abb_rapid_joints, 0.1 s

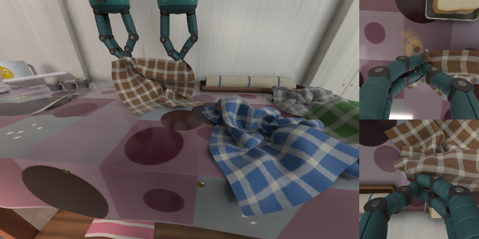R joints 128 32 -81 76 95 -87 -20, 559 49 924, 15 -1 -99, -4 100 -1, 0, tips 0 -6 144, 12 4 147, -12 1 145. L joints 138 72 -105 102 -76 72 -36, 554 205 927, 16 0 -99, -1 -100 0, 0, tips 0 7 145, 12 -3 146, -12 -4 146. Torso joints 375. Base. Head 6 29. Camera 185 9 925, 87 9 -48, 10 -99 0
T_ROB_R: MoveAbsJ [127.9,31.5,-80.9,76.2,94.6,-87.3,-20.0], vmax, fine, tool0;
T_ROB_R: g_MoveTo 0.0;
T_ROB_R: Set_thumb [0.0,-6.0,144.1];
T_ROB_R: Set_index [11.5,4.4,146.5];
T_ROB_R: Set_middle [-11.5,1.3,145.1];
T_ROB_L: MoveAbsJ [137.6,71.8,-104.6,102.2,-75.9,72.5,-35.6], vmax, fine, tool0;
T_ROB_L: g_MoveTo 0.0;
T_ROB_L: Set_thumb [0.0,7.1,145.5];
T_ROB_L: Set_index [11.5,-3.4,145.9];
T_ROB_L: Set_middle [-11.5,-4.2,146.2];
Set_torso [375.5];
Set_base [0.0,0.0,0.0];
Set_head [5.8,28.6];

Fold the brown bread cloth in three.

T_ROB_R: MoveAbsJ [130.6,32.9,-79.5,80.7,94.5,-89.0,-14.6], vmax, fine, tool0;
T_ROB_R: Set_thumb [0.0,23.2,123.7];
T_ROB_R: Set_index [11.5,-21.0,131.1];
T_ROB_R: Set_middle [-11.5,-21.1,131.8];
T_ROB_L: MoveAbsJ [140.8,74.9,-103.3,106.2,-76.7,74.7,-33.6], vmax, fine, tool0;
T_ROB_L: g_MoveTo 0.5;
T_ROB_L: Set_thumb [0.0,-25.6,122.2];
T_ROB_L: Set_index [11.5,21.5,130.6];
T_ROB_L: Set_middle [-11.5,20.5,130.8];
Set_head [5.9,28.6];
